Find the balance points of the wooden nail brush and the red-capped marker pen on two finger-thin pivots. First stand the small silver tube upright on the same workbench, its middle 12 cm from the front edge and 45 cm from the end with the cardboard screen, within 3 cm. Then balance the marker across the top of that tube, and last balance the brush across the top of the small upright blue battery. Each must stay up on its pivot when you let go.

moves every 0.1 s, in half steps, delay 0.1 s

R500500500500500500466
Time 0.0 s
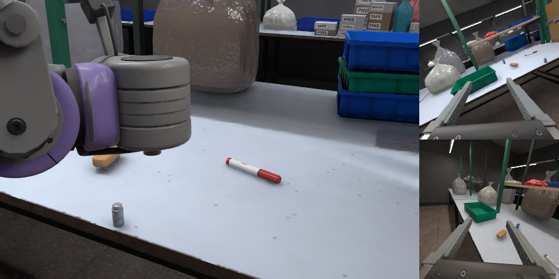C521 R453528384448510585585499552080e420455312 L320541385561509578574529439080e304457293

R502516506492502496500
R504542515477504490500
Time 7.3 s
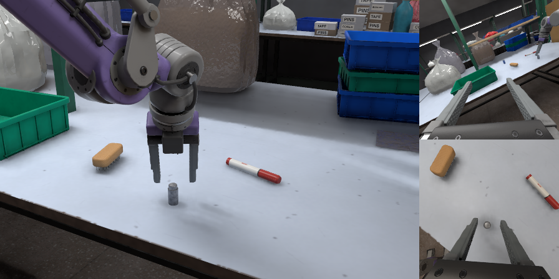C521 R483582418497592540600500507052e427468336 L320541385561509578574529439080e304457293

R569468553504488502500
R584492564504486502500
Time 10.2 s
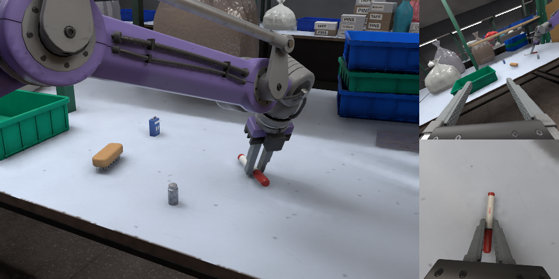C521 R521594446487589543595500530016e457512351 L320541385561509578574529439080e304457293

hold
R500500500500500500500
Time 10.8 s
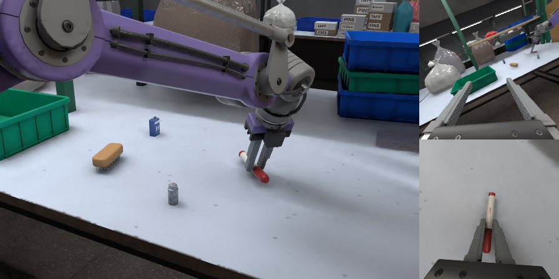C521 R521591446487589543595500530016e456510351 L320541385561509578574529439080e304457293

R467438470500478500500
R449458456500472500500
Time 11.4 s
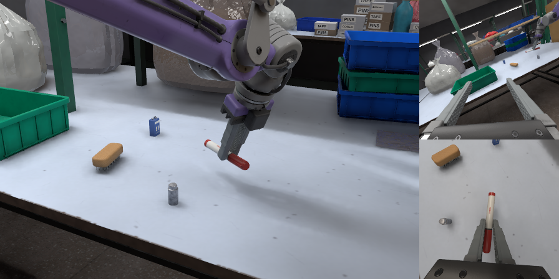C521 R505579432475590537582499557016e448490345 L320541385561509578574529439080e304457293

R448498452500474503500
R459498463498478501500
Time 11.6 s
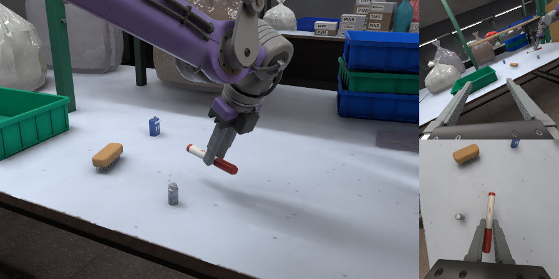C521 R498579426470589534575500566016e446485343 L320541385561509578574529439080e304457293

R468500472500484500500
R483500485500492500500
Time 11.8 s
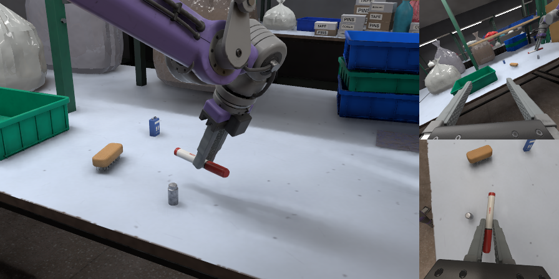C521 R494579422468589531570500572016e444482342 L320541385561509578574529439080e304457293

hold
R500500500
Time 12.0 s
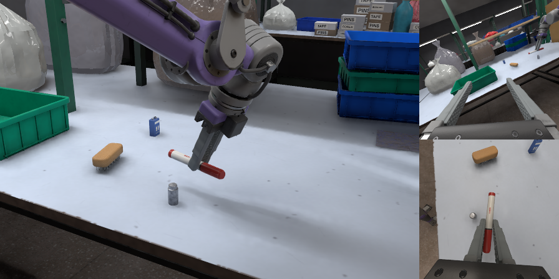C521 R492579421467589531568500573016e442481341 L320541385561509578574529439080e304457293

hold
R497500500
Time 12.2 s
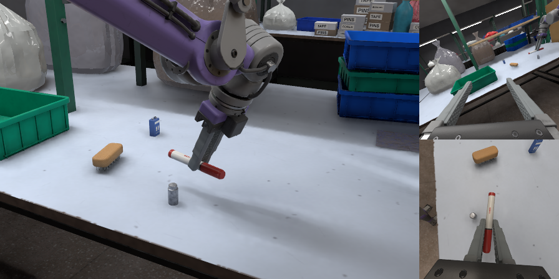C521 R492579421467589531568500573016e442481341 L320541385561509578574529439080e304457293

R485502491
R471502482
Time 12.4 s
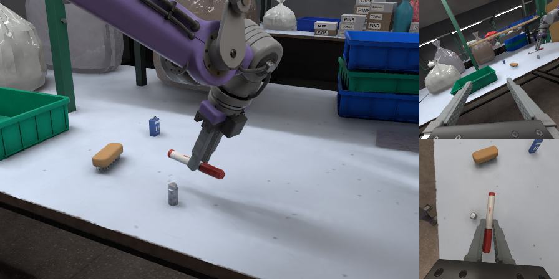C521 R492579421467589531568500573016e442481341 L320541385561509578574529439080e304457293

R462502477
R459506476
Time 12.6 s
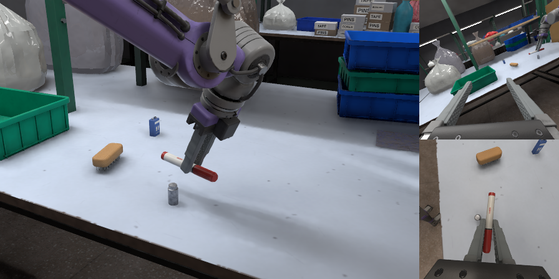C521 R488580419467589531568500573016e440479340 L320541385561509578574529439080e304457293

R468514482
R481520489
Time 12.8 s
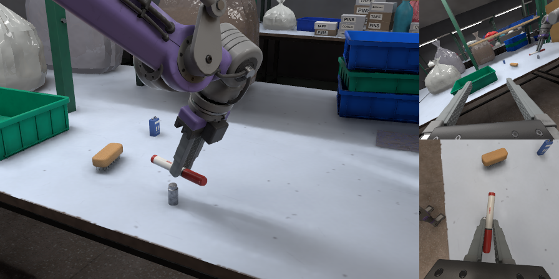C521 R483580416467589531568500573016e438476339 L320541385561509578574529439080e304457293

R494518495
R500512500
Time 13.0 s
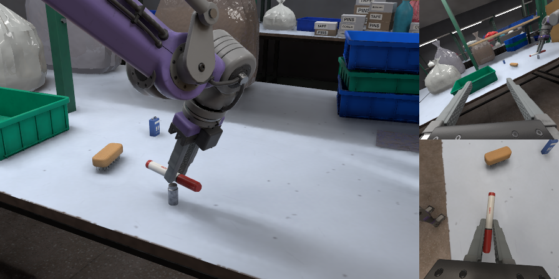C521 R482583415467589531568500573016e437475339 L320541385561509578574529439080e304457293

R500508500
hold
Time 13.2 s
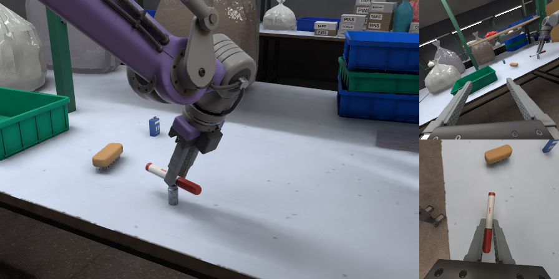C521 R482584415467589531568500573016e438476339 L320541385561509578574529439080e304457293

R500502500
hold
hold
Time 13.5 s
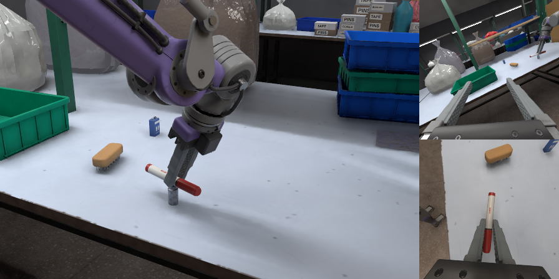C521 R482584415467589531568500573016e438476340 L320541385561509578574529439080e304457293

R500502500500500500510
R500502500500500500508
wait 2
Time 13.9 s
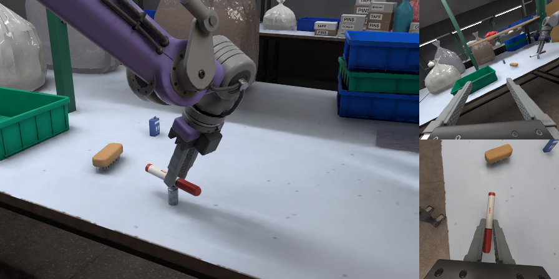C521 R482584415467589531568500573017e438476340 L320541385561509578574529439080e304457293

hold
hold
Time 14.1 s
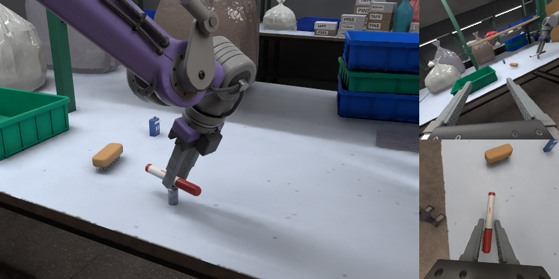C521 R482584415467589531568500573024e438476340 L320541385561509578574529439080e304457293

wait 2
R498476501500500500536
R498454504499498498500
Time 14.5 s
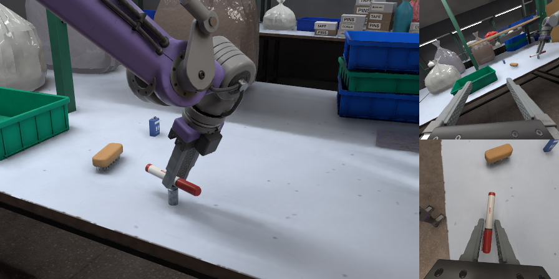C521 R482584415467589531568500573024e438476340 L320541385561509578574529439080e304457293

R493454508501488492500
R485464514505478486500
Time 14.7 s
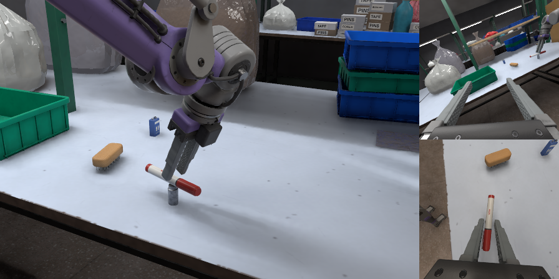C521 R482579415467590530568500574026e436474338 L320541385561509578574529439080e304457293

R483476518507472482500
R480486520507470480500
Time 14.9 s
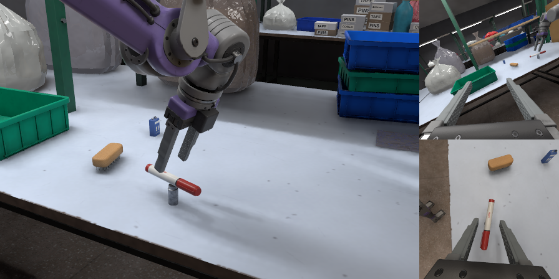C521 R480575417470591529561495579055e433472337 L320541385561509578574529439080e304457293

R479492521507470480500
R477496523507470480500
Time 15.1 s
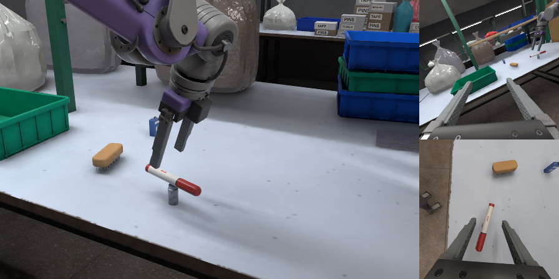C521 R478574419473592528551489585060e431470337 L320541385561509578574529439080e304457293

R477500523507470480500
R477504523507468480500
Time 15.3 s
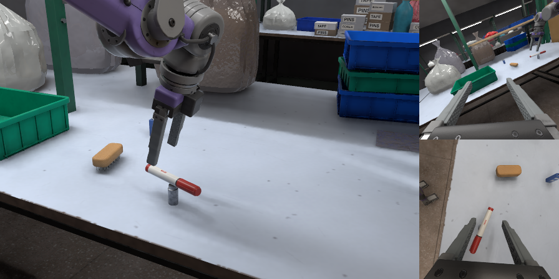C521 R476573422478594527540483590060e428469337 L320541385561509578574529439080e304457293

R478504524507468480500
R478504524505470481500
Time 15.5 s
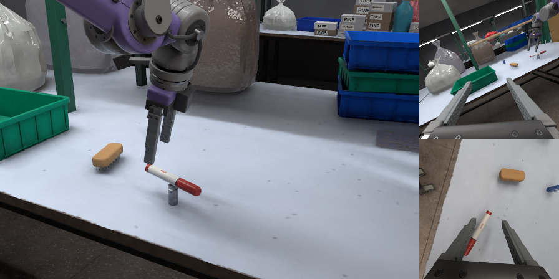C521 R473573424482594527527478594060e426469338 L320541385561509578574529439080e304457293

R476502524505470481500
R477502523507470480500
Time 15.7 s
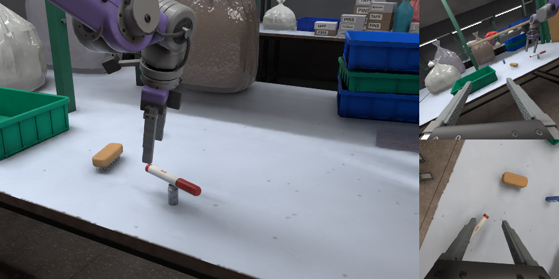C521 R471574427486595527514475596060e424469338 L320541385561509578574529439080e304457293

R478502524507470480500
R478504524507470480500
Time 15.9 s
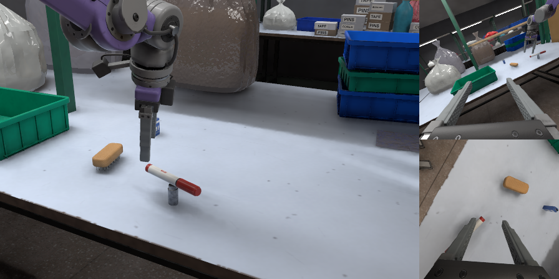C521 R468574430490595528500472596060e422468338 L320541385561509578574529439080e304457293

R478504524507470480500
R476502524507470480500
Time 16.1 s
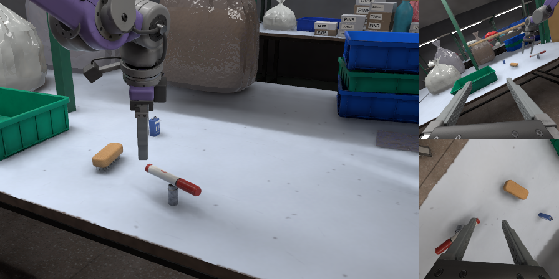C521 R466574432494595529487470594060e420468339 L320541385561509578574529439080e304457293

R477502526505470481500
R477502526505470481500
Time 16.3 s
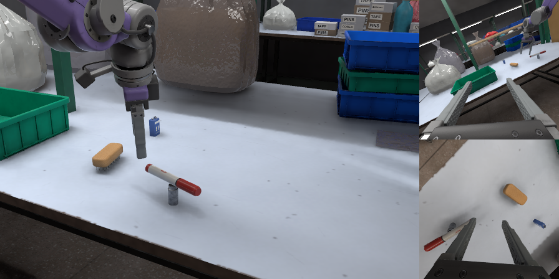C521 R463575435498595531473469591060e418467339 L320541385561509578574529439080e304457293

R477502526507470480500
R478502524507470480500
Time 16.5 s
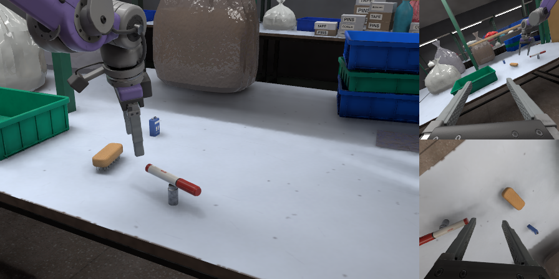C521 R461575438502594533460470587060e416467339 L320541385561509578574529439080e304457293

R477502526507468480500
R477502526508468481500
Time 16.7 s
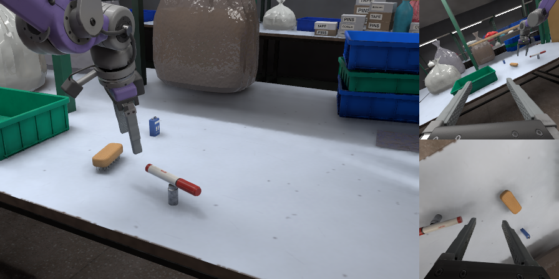C521 R458575441505593536448472581060e415467340 L320541385561509578574529439080e304457293

R477502526507470480500
R477502526505470481500
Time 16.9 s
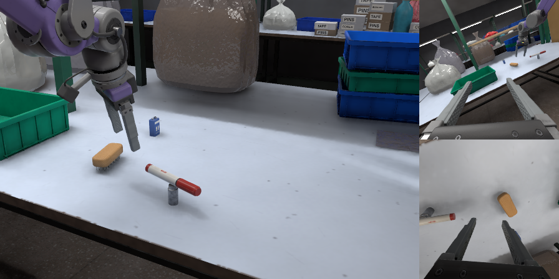C521 R456575444507592539436474573060e414467340 L320541385561509578574529439080e304457293

R476502524505470481500
R477502526507470480500
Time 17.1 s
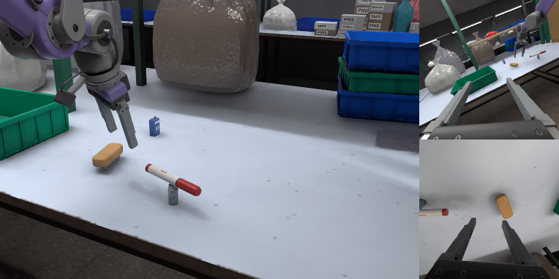C521 R453576447510590542427478564060e412467341 L320541385561509578574529439080e304457293

R475502527507470480500
R477504526507470480500
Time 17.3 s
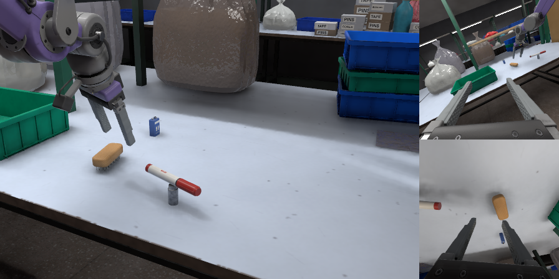C521 R450576449512588546418483555060e411467341 L320541385561509578574529439080e304457293

R474504525507470480500
R476506524505470481500
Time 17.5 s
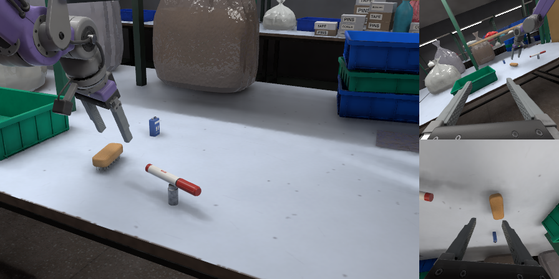C521 R448576452513586549411488544060e410468342 L320541385561509578574529439080e304457293

R480512520505474484500
R485516517506480488500
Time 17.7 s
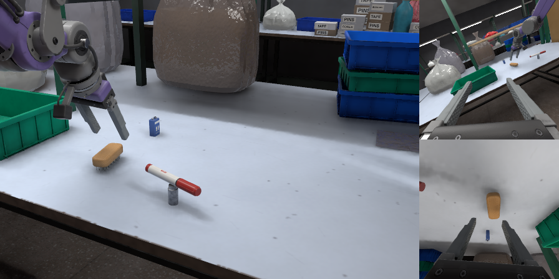C521 R445577455514584552406495533060e410469343 L320541385561509578574529439080e304457293

R492512509502488493500
R497504502500496497500
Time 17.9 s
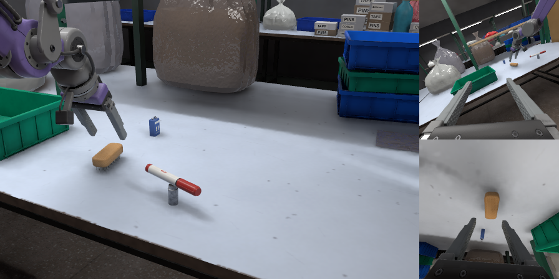C521 R443579457514582555403499525060e409470344 L320541385561509578574529439080e304457293

hold
hold
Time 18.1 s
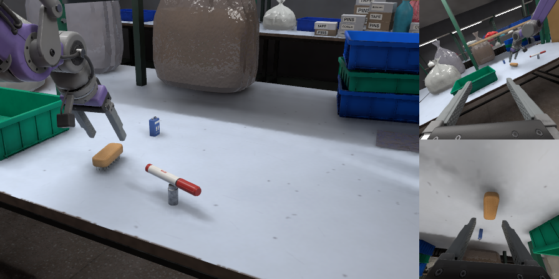C521 R443579457514582556403500524060e409470345 L320541385561509578574529439080e304457293

R499520498500498500500
R499538498
